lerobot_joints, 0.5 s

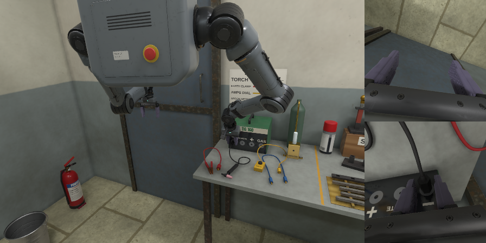R joints 26 35 -58 79 -29 -50 94, 517 -241 814, 40 -7 -91, 19 98 0, 34. L joints 25 2 8 74 -12 -99 3, 568 298 943, 0 0 -100, 0 100 0, 94. Torso joints 657. Base. Camera -659 -318 1379, 89 29 -34, 29 -96 -6
{"right_j1.pos": 26.5, "right_j2.pos": 35.3, "right_j3.pos": -57.5, "right_j4.pos": 79.3, "right_j5.pos": -29.4, "right_j6.pos": -50.0, "right_j7.pos": 94.0, "right_grip.pos": 37, "left_j1.pos": 24.7, "left_j2.pos": 1.8, "left_j3.pos": 8.3, "left_j4.pos": 74.5, "left_j5.pos": -11.7, "left_j6.pos": -99.3, "left_j7.pos": 3.2, "left_grip.pos": 100, "t1.pos": 657.0, "forward.pos": 0.0, "left.pos": 0.0, "turn_left.pos": 0.0}

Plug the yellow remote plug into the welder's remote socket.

{"right_j1.pos": 23.9, "right_j2.pos": 41.4, "right_j3.pos": -54.8, "right_j4.pos": 89.8, "right_j5.pos": -35.4, "right_j6.pos": -50.3, "right_j7.pos": 95.1, "right_grip.pos": 37, "left_j1.pos": 24.7, "left_j2.pos": 1.7, "left_j3.pos": 8.3, "left_j4.pos": 74.5, "left_j5.pos": -11.7, "left_j6.pos": -99.3, "left_j7.pos": 3.3, "left_grip.pos": 100, "t1.pos": 657.0, "forward.pos": 0.0, "left.pos": 0.0, "turn_left.pos": 0.0}
